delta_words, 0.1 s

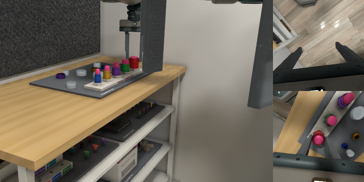R -2 270 1328, 0 100 0, -100 0 3, 47. L 65 74 298, 0 100 0, 62 0 -79, 128. Base. Camera 341, 1 30 95, 100 -3 0

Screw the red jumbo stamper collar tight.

R near 1 tipaway 0 open 15 L right 0 tipaway 0 B500500500
